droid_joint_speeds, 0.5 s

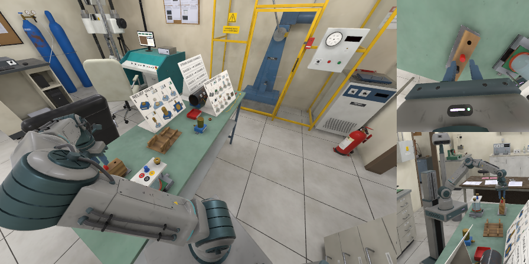R joints 117 -43 123 87 37 70 36, 555 252 1013, 1 -1 -100, -58 -82 0, 31. Torso joints 509. Base. Camera -9 101 1528, 61 -44 -66, -59 -81 0

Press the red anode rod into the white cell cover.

[0.01, -0.06, 0.04, 0.08, 0.07, -0.12, -0.07, 0.71, 0.000, 0.000, 0.000, 0.000]
